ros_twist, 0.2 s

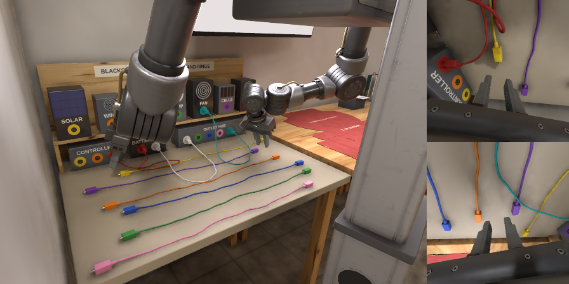R 336 -285 62, 3 -45 -89, 100 9 -2, 25. L 580 190 61, 30 24 -92, -81 58 -11, 25. Base. Camera -157 518 437, 63 -68 -38, -73 -69 2

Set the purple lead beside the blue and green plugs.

right_twist: {linear: {x: 0.001, y: 0.003, z: 0.001}, angular: {x: 0.00, y: 0.00, z: 0.00}}
right_gripper: {position: 0.025}
left_twist: {linear: {x: -0.001, y: 0.002, z: -0.002}, angular: {x: 0.00, y: 0.00, z: 0.00}}
left_gripper: {position: 0.025}
cmd_vel: {linear: {x: 0.000, y: 0.000}, angular: {z: 0.37}}
